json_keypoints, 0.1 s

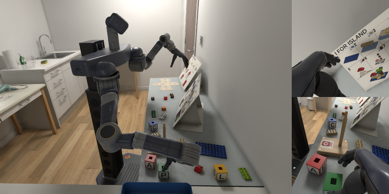R 404 -343 75, -45 0 -89, 0 100 0, 68, tips 15 5 124, 23 88 126, 6 88 125, -10 40 66, -21 39 59. L 355 401 322, 0 0 -100, -100 0 0, 96, tips 15 12 123, 21 -106 124, 4 -106 125, -13 -107 122, -28 -104 102. Base. Camera 528 -925 688, -30 86 -42, 95 30 -6
{"right": {"points": [458.8, -342.4, 181.9, 404.5, -386.6, 75.0, 404.3, -298.7, 74.9], "thumb": [15.2, 5.3, 124.5], "index": [23.4, 88.2, 125.6], "middle": [6.0, 88.2, 125.3], "ring": [-10.0, 40.2, 66.4], "little": [-21.4, 38.8, 59.4]}, "left": {"points": [354.8, 400.8, 441.5, 296.6, 400.7, 321.7, 412.6, 400.7, 321.4], "thumb": [15.1, 12.1, 123.1], "index": [21.1, -105.7, 124.2], "middle": [4.0, -106.2, 125.3], "ring": [-12.5, -106.9, 121.6], "little": [-28.1, -104.4, 102.2]}, "base": [0.0, 0.0, 0.000]}

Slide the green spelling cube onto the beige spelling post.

{"right": {"points": [452.4, -339.1, 181.4, 405.5, -391.4, 74.5, 391.5, -304.3, 74.5], "thumb": [15.3, 5.0, 124.5], "index": [23.4, 87.8, 125.6], "ring": [-10.1, 40.3, 66.9], "little": [-20.7, 38.8, 59.5]}, "left": {"points": [354.4, 400.9, 441.3, 296.3, 400.8, 321.4, 412.3, 400.8, 321.3]}, "base": [0.0, -0.2, 0.000]}
